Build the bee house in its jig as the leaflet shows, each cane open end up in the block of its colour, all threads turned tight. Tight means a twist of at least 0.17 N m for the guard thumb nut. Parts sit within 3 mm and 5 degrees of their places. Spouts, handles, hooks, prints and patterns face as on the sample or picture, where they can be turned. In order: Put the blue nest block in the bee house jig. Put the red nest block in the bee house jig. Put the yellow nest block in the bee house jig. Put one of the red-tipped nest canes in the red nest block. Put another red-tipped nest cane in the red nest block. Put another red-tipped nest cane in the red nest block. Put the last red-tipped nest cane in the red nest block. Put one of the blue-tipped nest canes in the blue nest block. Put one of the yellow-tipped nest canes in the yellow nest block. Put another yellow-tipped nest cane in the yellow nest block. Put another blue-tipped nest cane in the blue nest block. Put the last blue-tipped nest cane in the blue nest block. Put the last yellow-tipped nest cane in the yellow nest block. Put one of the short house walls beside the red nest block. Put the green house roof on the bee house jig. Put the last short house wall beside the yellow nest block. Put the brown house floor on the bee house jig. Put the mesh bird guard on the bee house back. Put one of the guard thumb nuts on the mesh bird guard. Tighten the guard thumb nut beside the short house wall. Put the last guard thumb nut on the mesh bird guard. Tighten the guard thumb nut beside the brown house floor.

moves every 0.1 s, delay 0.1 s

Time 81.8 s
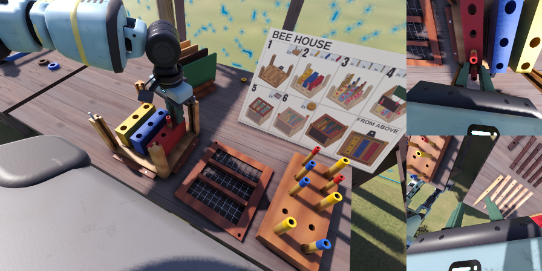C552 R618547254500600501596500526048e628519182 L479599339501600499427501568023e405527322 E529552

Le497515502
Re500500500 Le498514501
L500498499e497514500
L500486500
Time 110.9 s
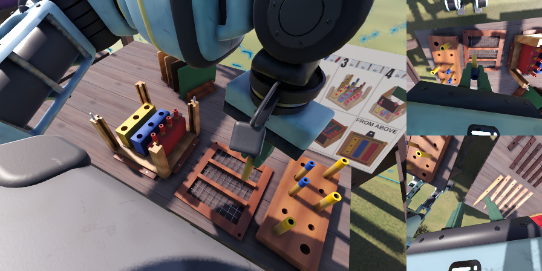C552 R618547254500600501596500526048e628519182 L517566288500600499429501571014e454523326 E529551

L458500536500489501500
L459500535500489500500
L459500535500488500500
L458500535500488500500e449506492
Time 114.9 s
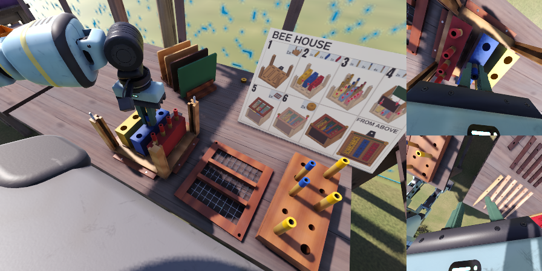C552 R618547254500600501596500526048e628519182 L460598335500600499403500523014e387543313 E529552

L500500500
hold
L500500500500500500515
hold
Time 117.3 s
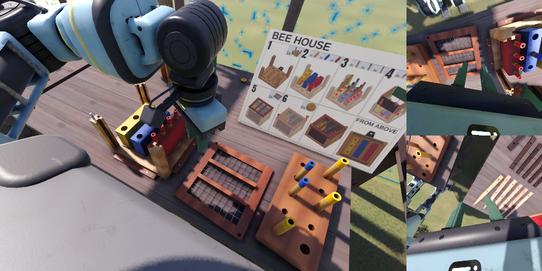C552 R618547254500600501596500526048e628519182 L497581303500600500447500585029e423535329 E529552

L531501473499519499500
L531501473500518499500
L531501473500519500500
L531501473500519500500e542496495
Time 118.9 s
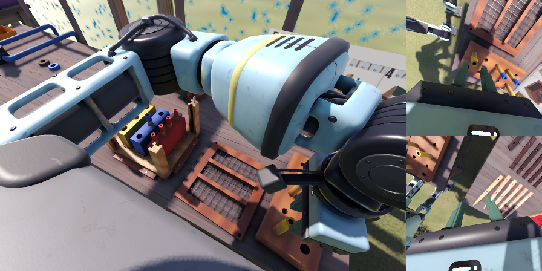C552 R618547254500600501596500526048e628519182 L539586267500600499534500594029e481537318 E529552

hold
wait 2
L500500501
hold
hold
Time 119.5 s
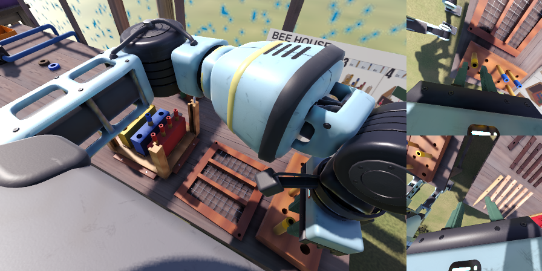C552 R618547254500600501596500526048e628519182 L539587267501600499534500594029e481538318 E529552

hold
L500507500500500501500e500500500
L500514500
L500519500
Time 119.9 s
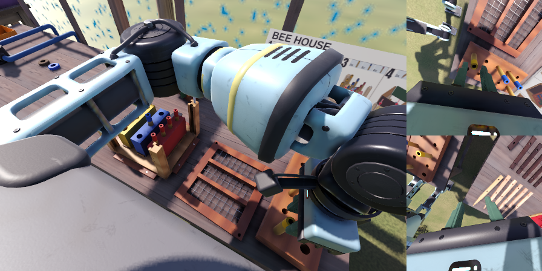C552 R618547254500600501596500526048e628519182 L539589267500600499534501594029e481538318 E529552

L500520500
L500518500
L500515500
L500509500
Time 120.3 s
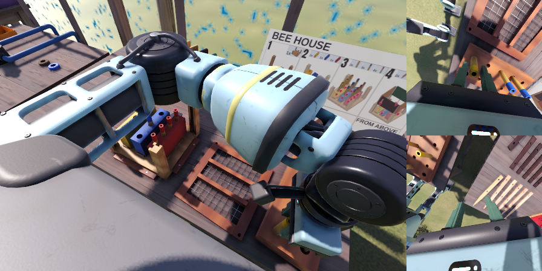C552 R618547254500600501596500526048e628519182 L539598267500600499534501594029e481544318 E529552

hold
hold
L500500500500500500482
hold
hold
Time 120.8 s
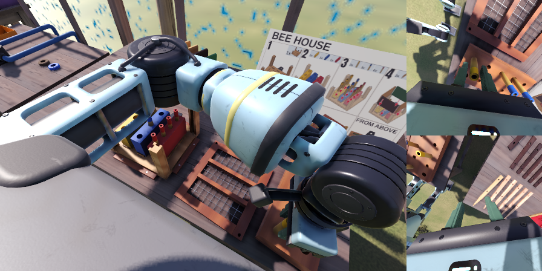C552 R618547254500600501596500526048e628519182 L539599267500600499534501594018e481544318 E529552

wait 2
L500499501500500500493
L500498501
L500497500
L500496500
L500496500
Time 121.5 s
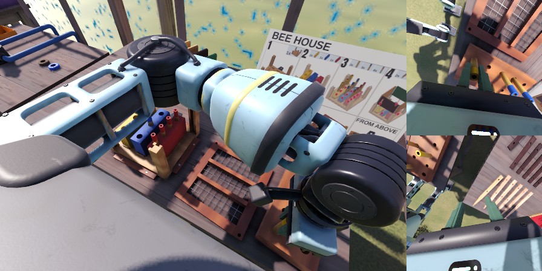C552 R618547254500600501596500526048e628519182 L539599267500600499534501594017e481544318 E529552

hold
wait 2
L500499499
L501500499
L500500499501500499500
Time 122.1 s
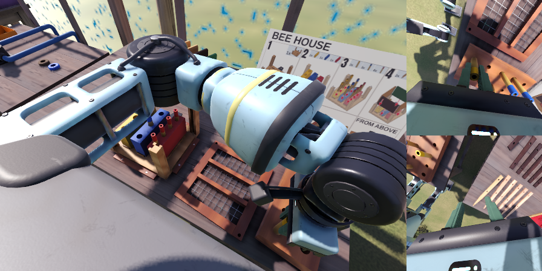C552 R618547254500600501596500526048e628519182 L539598267499600499534502594017e481544318 E529552

L500499500
hold
hold
L500500500500500500500
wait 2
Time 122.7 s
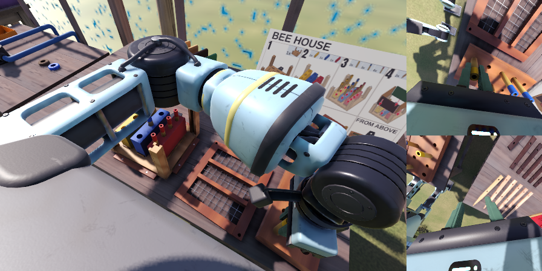C552 R618547254500600501596500526048e628519182 L539599267500600499534501594017e481544318 E529552

hold
L500500500
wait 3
R491507501503497502466 L500500500500500500510
R482514502507494505500 L500500500500500500508
R476519502509491507500
R472521502511490508500
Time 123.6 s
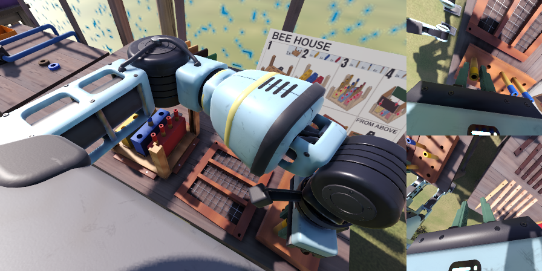C552 R613551255495600507595502532021e629522180 L539599267500600499534501594025e481544318 E529552

R470523503512490508500
R469523503512489509500
R469523503512489509500
R470522502512490508500
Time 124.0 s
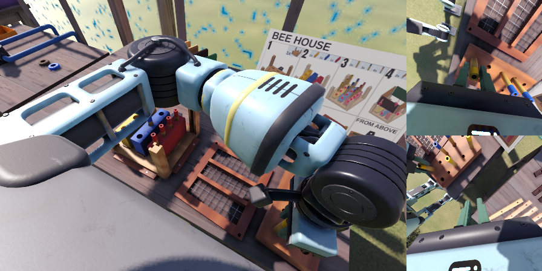C552 R598563256479595524586507550014e629530171 L539599267500600499534501594025e481544318 E529552

R469522502511489508500
R469522502511489509500
R469523502512489509500
R470522501512489509500
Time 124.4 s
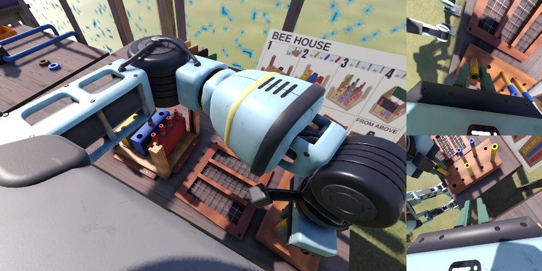C552 R586571257465587534578507563014e629535167 L539599267500600499534501594025e481544318 E529552

R470521501512490508500
R470521501512490508500
R472520502511489509500
R474518503511489509500
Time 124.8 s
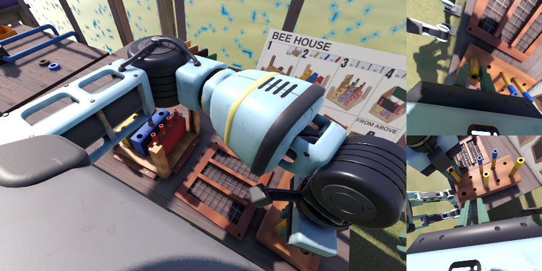C552 R572582258447574541564503577014e628540163 L539599267500600499534501594025e481544318 E529552

R478516504509492506500
R480516504505496504500e503502511
R481517506502498502500e504500518
R481519509e505501524
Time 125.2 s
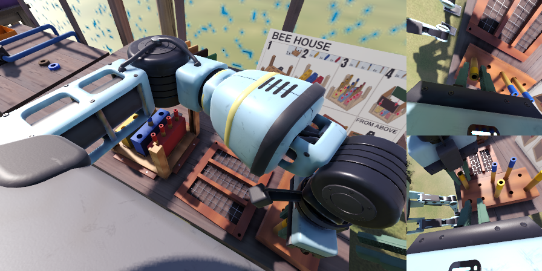C552 R563589260439566543557500582014e629542167 L539599267500600499534501594025e481544318 E529552

R481520511e505502528
R481520512
R482519512
R482519512
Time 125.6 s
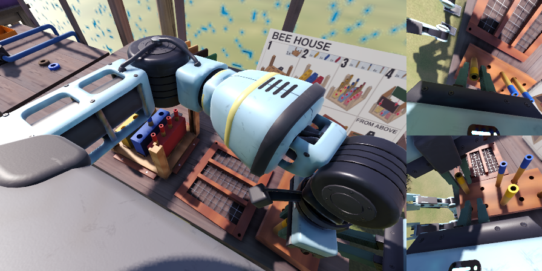C552 R554598265438566543557500582014e631543180 L539599267500600499534501594025e481544318 E529552

R484518511
R486517510
R490514507
R495512503
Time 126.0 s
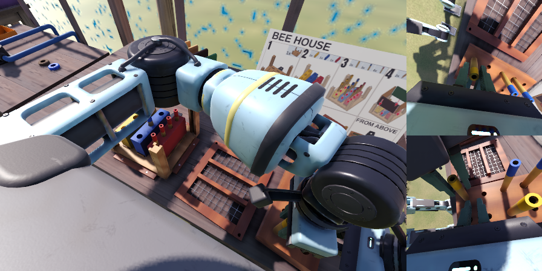C552 R549605269438566543557500582014e631545189 L539599267500600499534501594025e481544318 E529552

R498509501
R499506501
R500505501
R500507500
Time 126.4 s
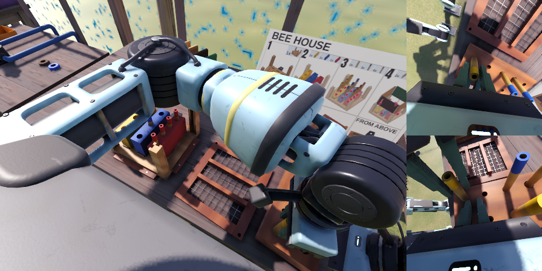C552 R548608270438566543557500582014e631548192 L539599267500600499534501594025e481544318 E529552

R500510500
R501513500
R501514499e499502506
R502515498
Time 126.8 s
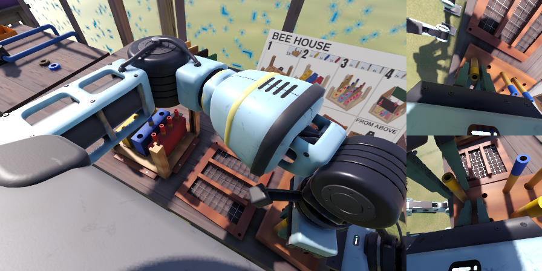C552 R547608271438564544557499582014e631548193 L539599267500600499534501594025e481544318 E529552

R502516498
hold
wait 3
L501500502
L502500502
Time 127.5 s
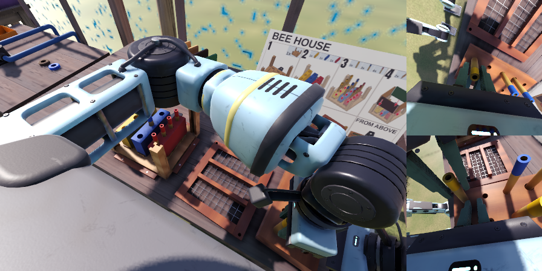C552 R547608271437563545557499582014e631548193 L539599267500600499534501594025e481545318 E529552

hold
hold
hold
L501500501501500500475
